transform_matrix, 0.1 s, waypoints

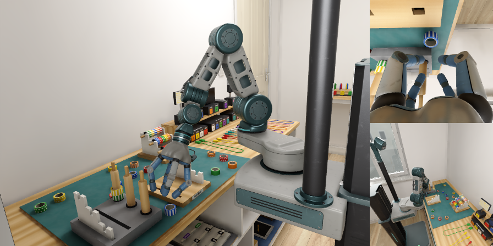R 346 280 881, 1 58 -81, -70 58 42, 52, tips 0 -35 157, 35 0 157, 0 35 157, -35 0 157. Base. Camera -181 799 1294, 61 -75 -26, -78 -62 -7
matrix: -0.717 -0.697 0.006 0.346 -0.563 0.584 0.585 0.280 -0.411 0.416 -0.811 0.881; gripper: 0.052; thumb: 0.000 -0.035 0.157; index: 0.035 0.000 0.157; middle: 0.000 0.035 0.157; ring: -0.035 0.000 0.157
base: 0.000 0.000 0.000

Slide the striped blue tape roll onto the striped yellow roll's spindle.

matrix: -0.722 -0.692 0.008 0.347 -0.557 0.587 0.587 0.280 -0.411 0.419 -0.810 0.826; gripper: 0.070; thumb: 0.000 -0.045 0.157; index: 0.045 0.000 0.157; middle: 0.000 0.045 0.157; ring: -0.045 0.000 0.157
